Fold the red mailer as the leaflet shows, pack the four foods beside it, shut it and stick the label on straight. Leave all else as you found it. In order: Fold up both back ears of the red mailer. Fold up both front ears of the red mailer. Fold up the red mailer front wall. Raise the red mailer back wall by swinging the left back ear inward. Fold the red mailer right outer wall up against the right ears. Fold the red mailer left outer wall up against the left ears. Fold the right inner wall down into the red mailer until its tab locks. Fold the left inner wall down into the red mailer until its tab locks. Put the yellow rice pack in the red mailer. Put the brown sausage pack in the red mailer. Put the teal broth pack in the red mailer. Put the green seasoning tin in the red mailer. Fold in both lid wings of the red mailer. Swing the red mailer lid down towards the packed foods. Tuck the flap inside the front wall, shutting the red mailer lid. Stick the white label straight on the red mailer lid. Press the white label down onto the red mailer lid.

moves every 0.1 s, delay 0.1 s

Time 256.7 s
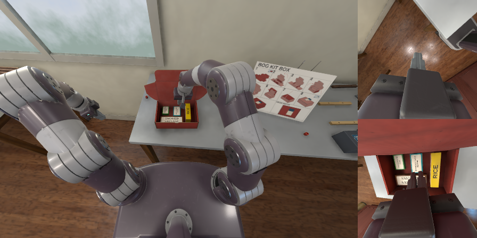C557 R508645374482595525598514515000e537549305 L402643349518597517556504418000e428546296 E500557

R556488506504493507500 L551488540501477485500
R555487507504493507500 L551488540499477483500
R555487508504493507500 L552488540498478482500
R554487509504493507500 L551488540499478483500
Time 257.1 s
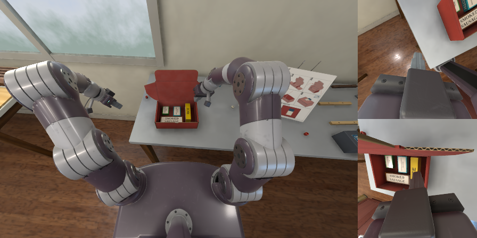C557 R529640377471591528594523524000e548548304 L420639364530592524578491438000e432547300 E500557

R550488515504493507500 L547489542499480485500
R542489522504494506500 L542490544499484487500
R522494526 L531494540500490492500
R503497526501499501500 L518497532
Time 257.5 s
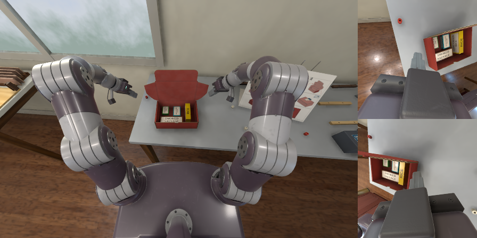C557 R549635384458586530589531535000e560551308 L440635382541586531588472461000e436550308 E500557

R494499515 L506498518
L501499505501500499500
hold
L500498498
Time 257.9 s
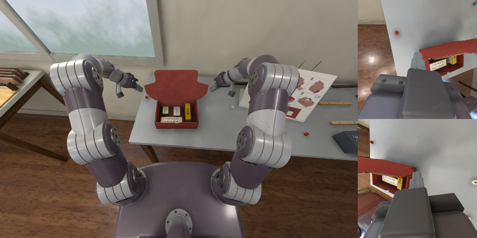C557 R550635390457585530588531536000e561555312 L445635390543584533588469465000e438553312 E500557

hold
hold
hold
R499499500 L500499500
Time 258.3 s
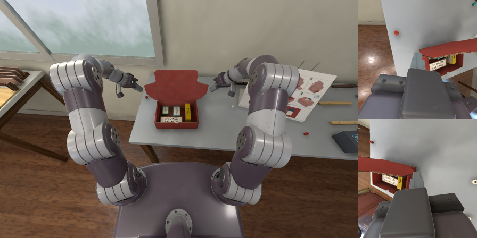C557 R550635390457585530588531536000e561555312 L445635390543584533588469465000e438553312 E500557

hold
hold
hold
R497499501 L504499501
R493499503 L509499503
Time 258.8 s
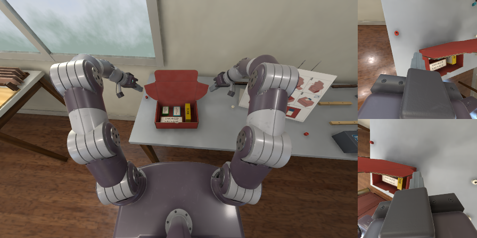C557 R550635391457585530588531536000e561555313 L445635390543584533588469465000e438553313 E500557

R492499504 L512499504
R492499502 L511499502
R495499492499499499500 L507498492499500501500
R497499481497499498500 L504498481497501501500
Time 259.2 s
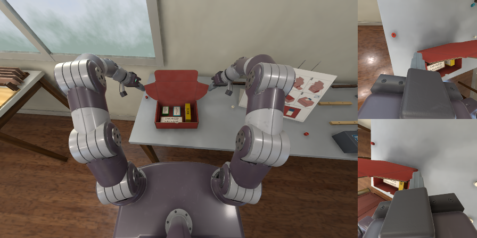C557 R547635392458586530588531536000e559555313 L449635392543584533588469465000e440554314 E500557

R494499472494500498500 L506498473494500502500
R490499469491502498500 L510498469491498503500
R485499469488509497500 L516498470487492503500
R481499473487516497500 L521498473484485503500
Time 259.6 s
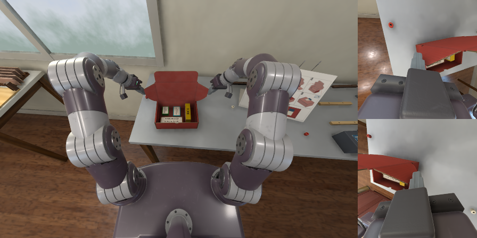C557 R544635382462590522590531531000e556550307 L452635381538589525591470470000e444548308 E500557

R476499478489516498500 L525498478487484502500
R473499483493512500500 L527499483492487501500
R471499489 L529499490497495500500
R470499496500499500500 L531499496500502499500
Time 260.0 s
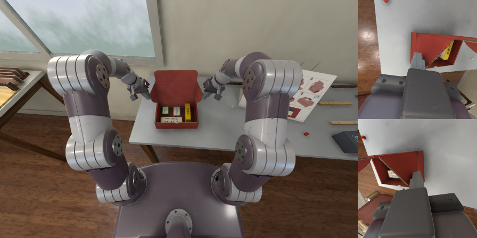C557 R535635374468593518595531509000e551547304 L460634374531593518595470492000e449545305 E500557

R469498504503492501500 L531499504503508499500
R475498509504489501500 L525499509504510499500
R504496511502496501500 L497496510503504499500
R534493509499505501536 L466493509501496499536
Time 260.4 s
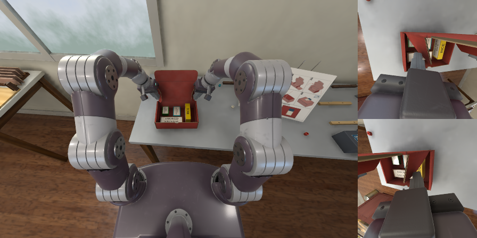C557 R523635376466593517594530518000e547548305 L472634376533593519594470483000e453545306 E500557

R550492508498510500500 L450492508500491499500
R549493510499510500540 L450492511500490500540
R531496521503506500536 L469495521502493500536
R510498529506502500500 L490498529503497500500
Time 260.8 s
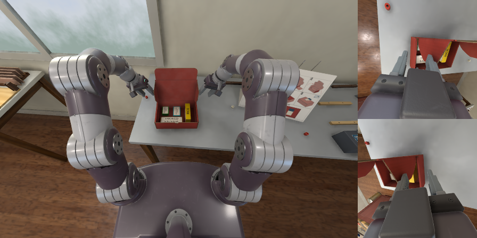C557 R540632380468593520595531507056e553548307 L456632380532592522595469492053e447546307 E500557

R497500522 L504500522
R491500508500501500500 L509500508
R489498499 L512499499
R488497498499500499500 L512498498
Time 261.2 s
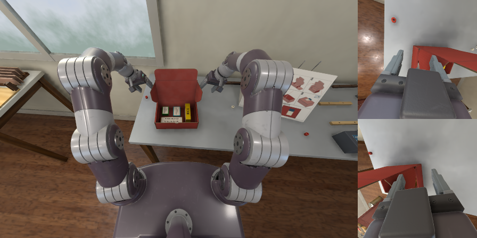C557 R541632388468592524595531506072e554551310 L455632388531592525595469494072e446550311 E500557

R492498499 L507498499501500500500
hold
R498499500500500501500 L503499499
hold
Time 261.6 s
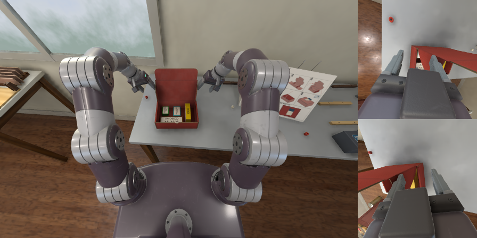C557 R538632388469593523595530506071e552551311 L457632388531592526595470494071e448549311 E500557

R498499498500500501500 L503499498
R498501491499499501500 L503501491499501499500
R498504482497498501500 L503503481497502500500
R497509471495497501500 L504509470494503500500
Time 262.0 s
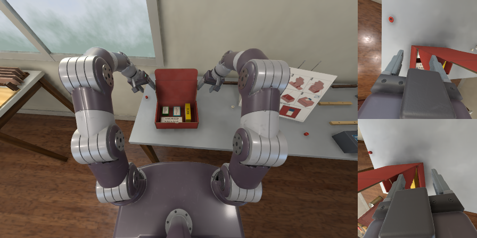C557 R538632387469593522595530506071e552551311 L457632387531592526595470494071e448549310 E500557

R497515464495497500500 L504515463491504500500
R497523463496496500500 L504523462492505500500
R497529466497496499500 L505530466495505501500
R496534471497496499500 L505535471497504501500
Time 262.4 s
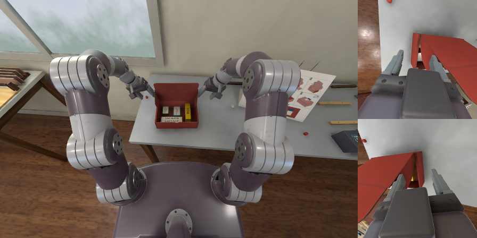C557 R539636376467593517595532508071e553548307 L457635376532593518595469493071e447546308 E500557

R496536477498497499500 L505537476498503501500
R497538481498497500500 L504539481498503501500
R496538484 L504539484
R496532489499499500500 L504533489
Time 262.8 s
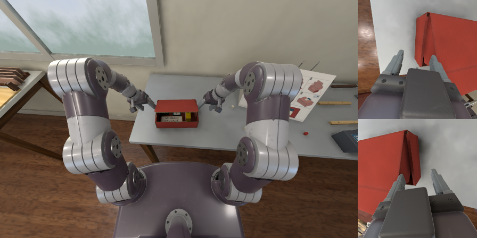C557 R539651364467593514594531512071e553551306 L457650364533593514594469489071e446549308 E500557

R498524493 L501525493
R507513496 L491514496
R518502499 L480502500
R526484505 L475480508
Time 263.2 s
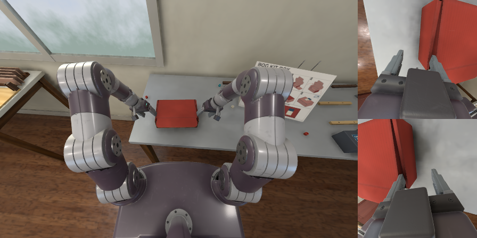C557 R541659361467594514594531512072e555554308 L455659361532594513594469489072e444552309 E500557

R527468508 L478461517501501502500
R522458504503498499500 L487459529505511507500
R515455498507496499500 L496469541510522512500
R506454491510493499500 L504480549513531515500
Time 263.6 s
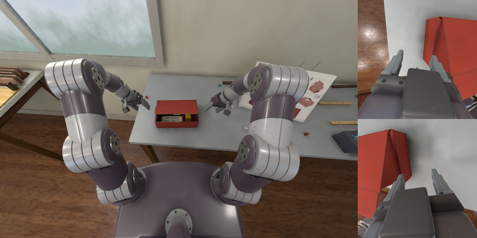C557 R551646363468593516594530515072e558547300 L447646370528595515594476477072e444549309 E500557

R498455485512491499488 L509487552515535517460
R494455482513490499500 L511490552516536518460
R493455482513490499500e491478459 L512490550516535518460e509509511
R495463484510492499500 L510491541513529515468
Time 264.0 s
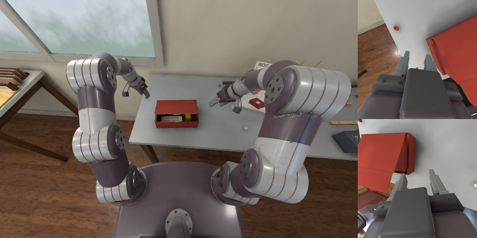C557 R550629358467590527592526529060e555540286 L450641389515596522578502437032e448553315 E500557

R496473488508494500500 L508494531509521511500
R498486494 L505497517505511506500
R499495498 L502498506503504502500
R499499499500499500500
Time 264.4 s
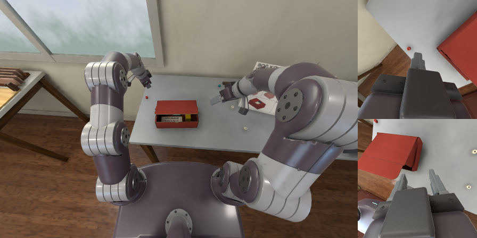C557 R549619354465587534589521540060e553536275 L453639402508595531553522418000e452558320 E500557

hold
hold
hold
hold
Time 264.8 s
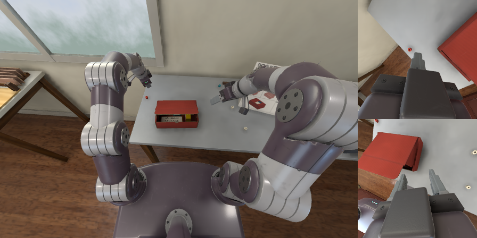C557 R549619354464587534589521540060e553536275 L454639403508594532552523418000e452558320 E500557

hold
hold
R500499498 L500499498
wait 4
R501501499500500499500
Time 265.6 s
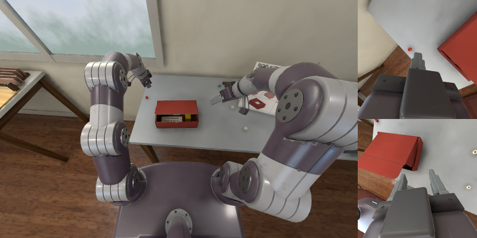C557 R549619353464587534589521540060e553536275 L454639403508594532552523418000e452558320 E500557

R505506499500500496500
R510512499501500492500
R515518500502500487500
R519521501504498483500
